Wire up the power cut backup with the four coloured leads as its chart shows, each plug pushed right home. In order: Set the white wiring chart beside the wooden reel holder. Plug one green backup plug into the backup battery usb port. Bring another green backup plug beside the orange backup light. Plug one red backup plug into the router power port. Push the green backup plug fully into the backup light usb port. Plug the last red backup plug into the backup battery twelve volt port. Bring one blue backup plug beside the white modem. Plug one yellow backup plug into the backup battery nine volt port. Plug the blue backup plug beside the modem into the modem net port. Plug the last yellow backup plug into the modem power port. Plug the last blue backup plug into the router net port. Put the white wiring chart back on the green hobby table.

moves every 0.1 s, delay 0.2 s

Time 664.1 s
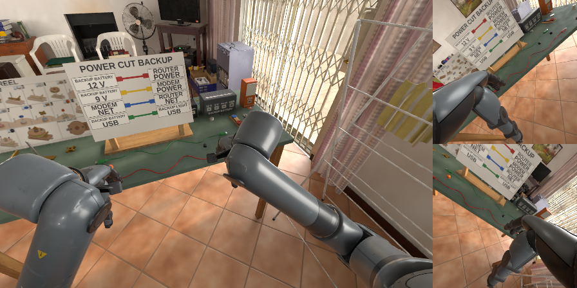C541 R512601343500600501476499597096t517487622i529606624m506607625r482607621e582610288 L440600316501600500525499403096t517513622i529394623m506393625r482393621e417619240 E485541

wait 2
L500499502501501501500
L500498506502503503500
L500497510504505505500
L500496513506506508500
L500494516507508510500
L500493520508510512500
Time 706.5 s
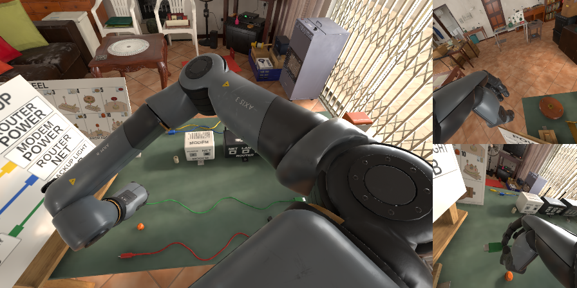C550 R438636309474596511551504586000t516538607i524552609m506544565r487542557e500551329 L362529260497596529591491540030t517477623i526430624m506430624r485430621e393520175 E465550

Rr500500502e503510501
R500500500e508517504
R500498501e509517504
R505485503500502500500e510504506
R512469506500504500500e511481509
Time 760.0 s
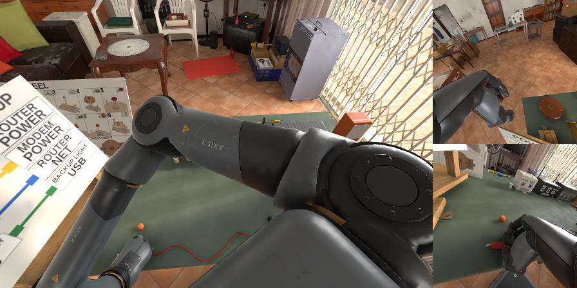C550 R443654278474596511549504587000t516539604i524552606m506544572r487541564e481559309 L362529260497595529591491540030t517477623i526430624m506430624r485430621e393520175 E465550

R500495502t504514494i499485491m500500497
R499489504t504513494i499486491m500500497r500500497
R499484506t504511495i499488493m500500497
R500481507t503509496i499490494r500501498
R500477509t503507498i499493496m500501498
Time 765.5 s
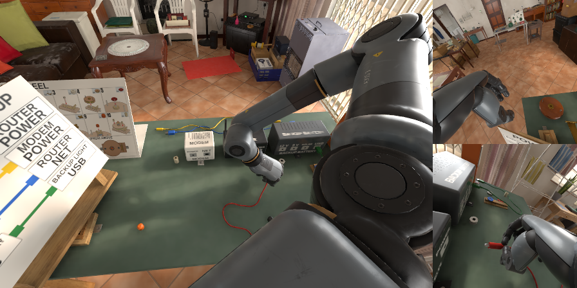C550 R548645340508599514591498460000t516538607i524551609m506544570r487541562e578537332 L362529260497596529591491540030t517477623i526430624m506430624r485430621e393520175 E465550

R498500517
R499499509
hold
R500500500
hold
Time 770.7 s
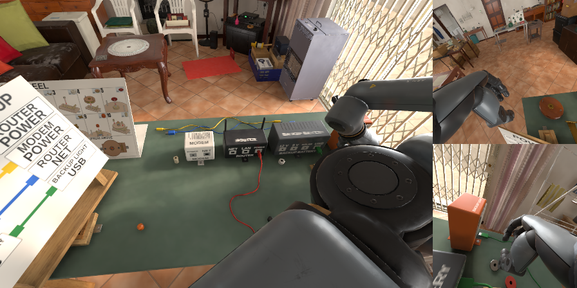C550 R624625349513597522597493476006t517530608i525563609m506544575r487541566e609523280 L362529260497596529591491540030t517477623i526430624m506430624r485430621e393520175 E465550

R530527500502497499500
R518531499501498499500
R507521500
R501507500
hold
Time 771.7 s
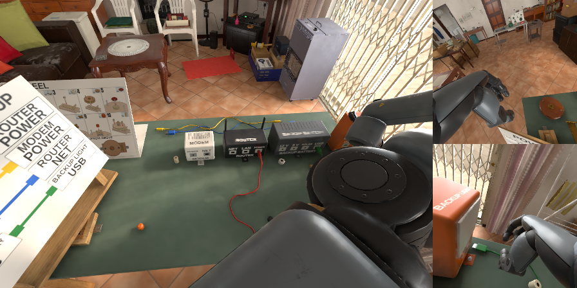C550 R638637349513596525598492481006t517530608i525563609m506544575r487541566e608524288 L362529260497595529591491540030t517477623i526430624m506430624r485430621e393520175 E465550

hold
hold
hold
hold
R505511508499493498500t500497500i500503500
R510522516499487497500e491507532
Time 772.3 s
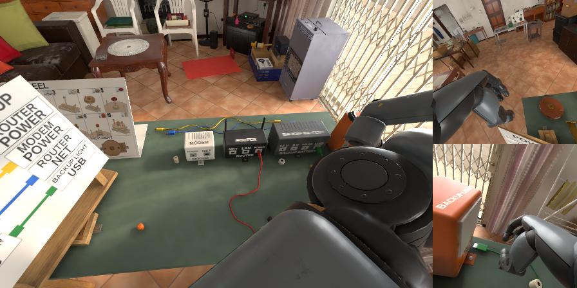C550 R638638349513596525598492481006t517530608i525563609m506544575r487541566e608524288 L362529260497596529591491540030t517477623i526430624m506430624r485430621e393520175 E465550

R509528515498486497500e488510537
R506528510498488497500e489513532
R504524505
R502518501
R500510499
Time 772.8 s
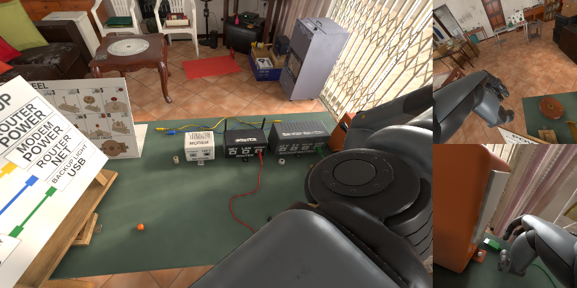C550 R642651355513596525599486501011t517527608i526565609m506544575r487541566e603530304 L362529260497596529591491540030t517477623i526430624m506430624r485430621e393520175 E465550

hold
hold
Rt499497502
Rt499500502i500497500
Rt499503502i499495500
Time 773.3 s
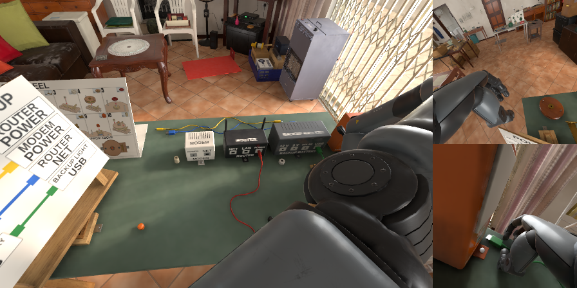C550 R642653356513596525599486501009t518529606i526566609m506544575r487541566e602532307 L362529260497595530591491540030t517477623i526430624m506430624r485430621e393520175 E465550

Ri499495500
Ri499495500
Ri499495500
Rt500501501i500495500
Rt499502501i499495500
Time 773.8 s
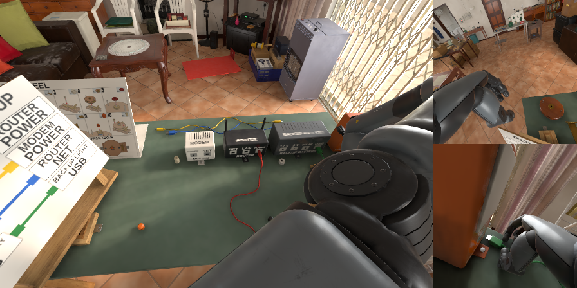C550 R642653356513596525599487501002t518532607i525558609m506544575r487541566e603532307 L362529260497595530591491540030t517477623i526430624m506430624r485430621e393520175 E465550

Rt499503501i499494500
hold
Rt500503501
Rt500502499i500496497
Rt500503499i500495497m500500498r500500499
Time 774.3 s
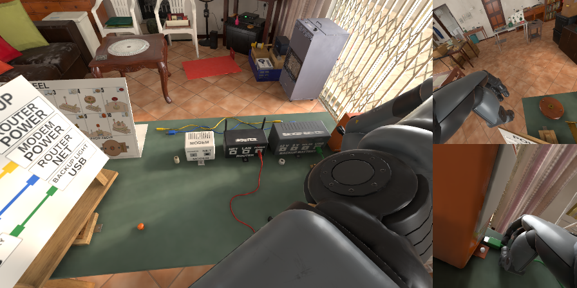C550 R642653356513596525599486501000t518535607i524552610m506544575r487541566e602532307 L362529260497595530591491540030t517477623i526430624m506430624r485430621e393520175 E465550

R502503500
Rm500500498r500500498
R502502499t500504499i499495497m500500498
R501497497t500505499m500500498r500500498
R500491493i499494496
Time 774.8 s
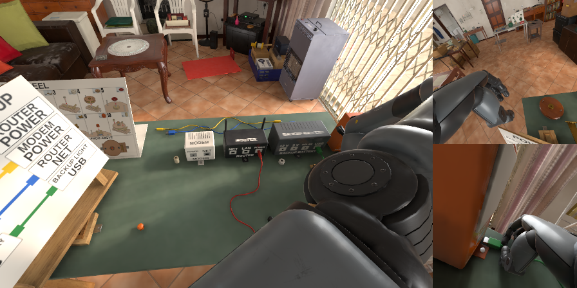C550 R642653356513596525599486501000t518535606i524551609m506544573r487541564e602532307 L362529260497595530591491540030t517477623i526430624m506430624r485430621e393520175 E465550

R497486489t501506498i499493496m500500499
R495483485t502507498m500500498r500500498
R493482481t502508497i500492495m500500497
R493485479t502509496i499492494m500500497r500500497
R496492487t502510496i499491494m500500497r500501498
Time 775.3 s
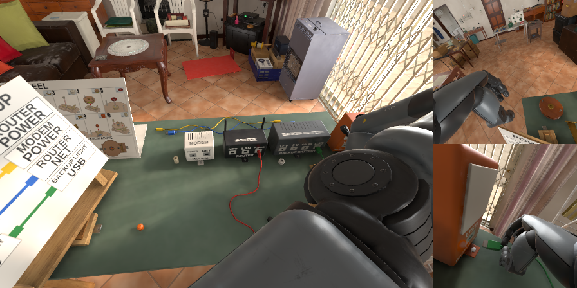C550 R640646349513596525599486501000t517535607i524550609m506544569r487541562e605526297 L362529260497596529591491540030t517477623i526430624m506430624r485430621e393520175 E465550

R499497496500499500500r500501498
R500500500i499490493m500500498r500501498
Rt502511495i499489492m500501498r500501498
R500500499500502501500i499488492m500501498r500501498
R499500495499507504500m500501498
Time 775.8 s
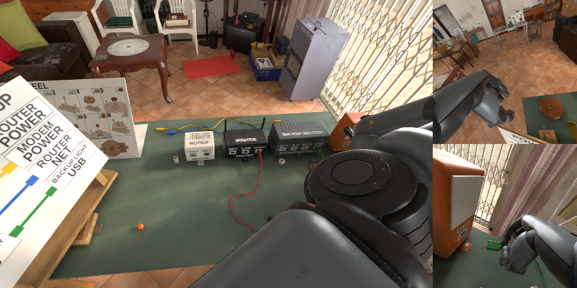C550 R639644345513596525599486502000t516536607i524550609m506544566r487542558e605523293 L362529260497596529591491540030t517477623i526430624m506430624r485430621e393520175 E465550

R497501492497513507500t502509496i499491494m500500499
R496502490496516509500t502506498i500494496m500500501r500500501
R496502490497516510500t502504498i500495496m500499503r500499502
R497501489497516510500m500499504r500499503
R497501490497515509500m500499504r500499503
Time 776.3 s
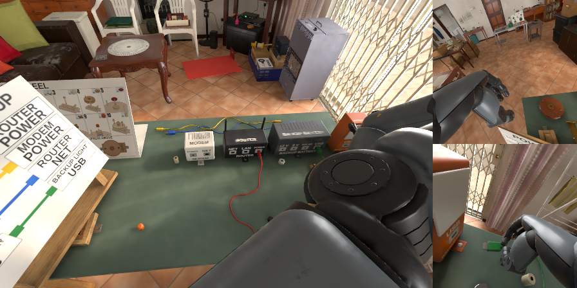C550 R637645341505598519598499480000t516536608i524549609m506545565r487542558e606523292 L362529260497596529591491540030t517477623i526430624m506430624r485430621e393520175 E465550

R498501494498509506500r500499503
R499500498499503502500m500500502
hold
hold
hold
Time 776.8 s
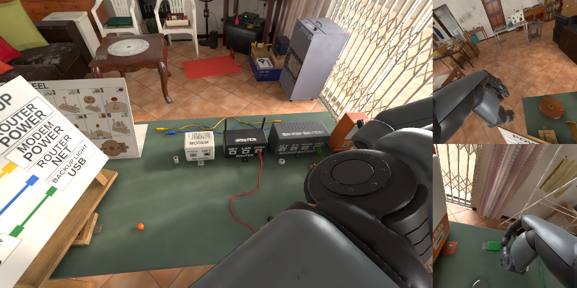C550 R636645338499599516594506466000t516536607i524549609m506544570r487541562e606522292 L362529260497596529591491540030t517477623i526430624m506430624r485430621e393520175 E465550

hold
R501500499
R501500498
hold
hold
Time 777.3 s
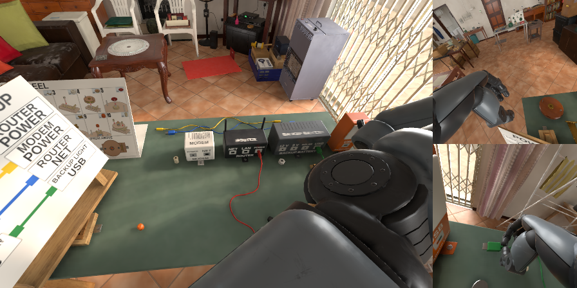C550 R636645338499599516594506466000t516536607i524549609m506544570r487541562e606522291 L362529260497596529591491540030t517477623i526430624m506430624r485430621e393520175 E465550

hold
R499498513497504503500
R498496525494507505500
R497498525495505504500
R498500518
R499499509
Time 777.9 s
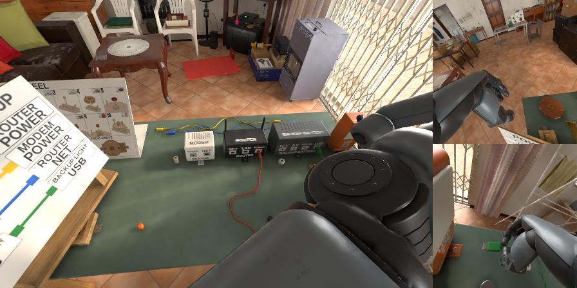C550 R636644344496599511591509460000t516536607i524549609m506544570r487541562e605525296 L362529260497595530591491540030t517477623i526430624m506430624r485430621e393520175 E465550

hold
R500499500
hold
R500501502
R500502509
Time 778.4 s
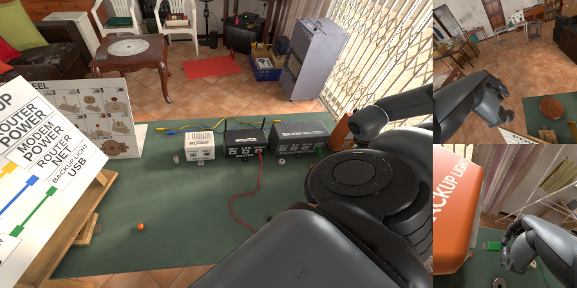C550 R635644347495599511591509459000t516536607i524549609m506544570r487541562e605526298 L362529260497595530591491540030t517477623i526430624m506430624r485430621e393520175 E465550

R500502516500499500500
R499502517
R499501513
R499500509
R500499507
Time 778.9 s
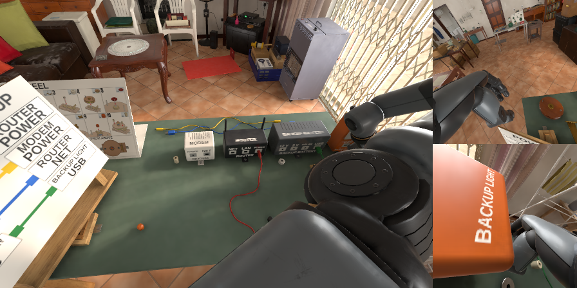C550 R635645353495599510591509460000t516536607i524549609m506544570r487541562e603528302 L362529260497596529591491540030t517477623i526430624m506430624r485430621e393520175 E465550

R499500507
R499500508
hold
R499500506r500500501
Rm500500501
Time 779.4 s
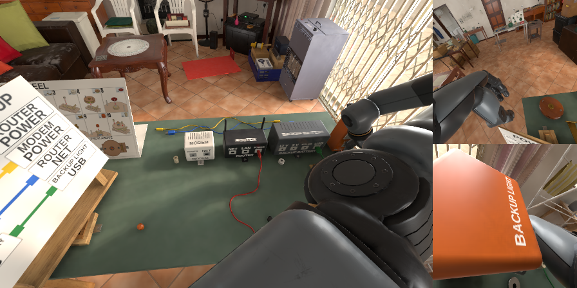C550 R635644357495599510591508460000t515536607i524550609m506544570r487541562e603529304 L362529260497595530591491540030t517477623i526430624m506430624r485430621e393520176 E465550

R498500506 L500500501
R498500505
R499500502
R499500498
R499500497r500500501
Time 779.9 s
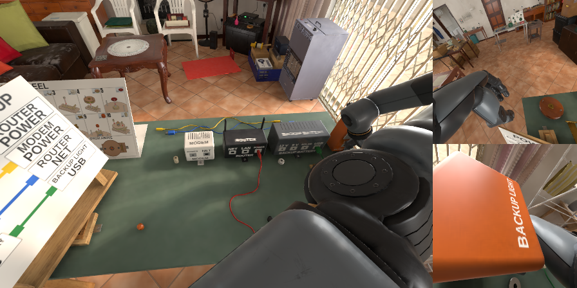C550 R635644357495599510591509460000t515536607i524550609m506544571r487541563e603529304 L362529259497595530591491540030t517477623i526430624m506430624r485430621e393520176 E465550

R500500496 L500500501
Rt503506498i500494496r500499500
Rt503507498i500493496m500500499r500500498 L500500500
R501500499t503507497i500492495m500500498
Rt503508497m500500497r500501498 L500500501
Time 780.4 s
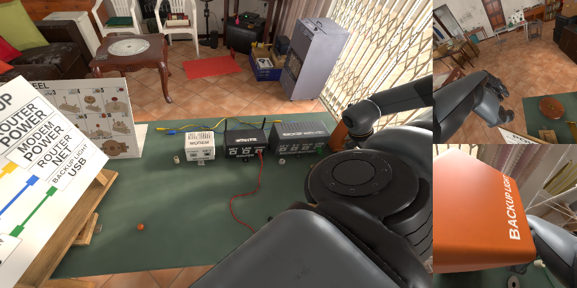C550 R635644355495599511591509460000t515536607i524550609m506544571r487540563e603528302 L362529260497596529591491540030t517477623i526430624m506430624r485430621e393520175 E465550

Ri499491494r500501498
Rt503509496m500500498r500501498
hold
R499499502t503510495i499490493m500501498r500500498 L500500499
R499499504 L500500499
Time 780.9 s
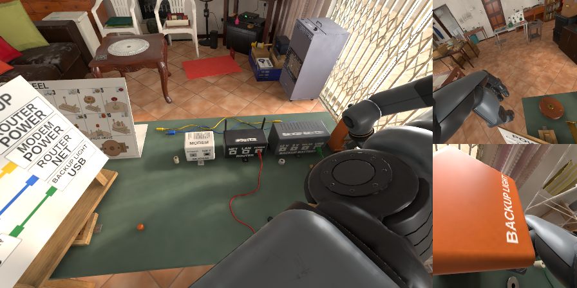C550 R635645355495599511591509460000t515536608i524549609m506544567r487542560e603528302 L362529260497596529591491540030t517477623i526430624m506430624r485430621e393520175 E465550

R498500506t504512495i499489492m500500498r500500498
R498500507
R498500507t504512494i499488491m500500498r500501499
Rt504510495i499489492
Rt504507497i499492494m500500501r500500501
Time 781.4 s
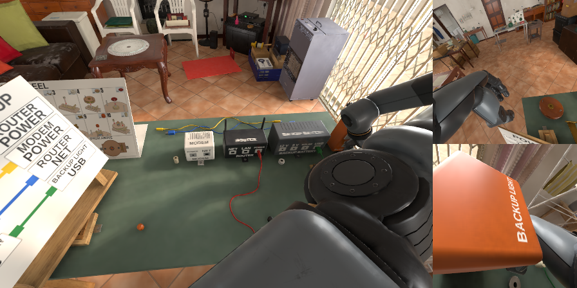C550 R634644357495599510591509460000t514537608i524550610m506544565r487542558e603529304 L362529260497595530591491540030t517477623i526430624m506430624r485430621e393520175 E465550

Rt504504498i500494496m500499503r500499503
R498500504m500499505r500499504 L499500500
R498500507m500500504r500499504
R497499511m500500503
R496499515t504505498m500500502
